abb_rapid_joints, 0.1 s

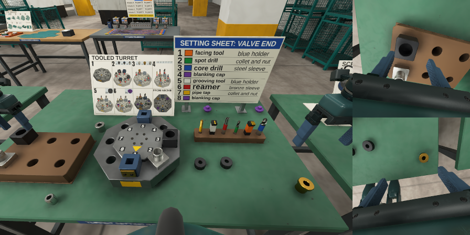R joints 121 82 -106 119 101 -101 37, 352 -370 225, 0 0 -100, 0 -100 0, 110. L joints 101 55 -115 44 -74 83 -16, 526 559 133, 0 -1 -100, -5 -100 1, 70. Torso joints 389. Base. Head -2 40. Camera 114 -2 507, 76 -2 -64, -3 -100 0
T_ROB_R: MoveAbsJ [121.1,82.0,-105.9,118.9,101.0,-100.9,37.4], vmax, fine, tool0;
T_ROB_R: g_MoveTo 110.0;
T_ROB_L: MoveAbsJ [100.6,55.1,-115.1,44.1,-73.7,83.5,-16.1], vmax, fine, tool0;
T_ROB_L: g_MoveTo 69.9;
Set_torso [389.4];
Set_base [0.0,0.0,0.0];
Set_head [-1.7,40.2];

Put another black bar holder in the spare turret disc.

T_ROB_L: MoveAbsJ [98.6,52.2,-114.4,36.7,-72.8,83.8,-20.5], vmax, fine, tool0;
T_ROB_L: g_MoveTo 70.5;
Set_base [0.1,0.0,0.0];
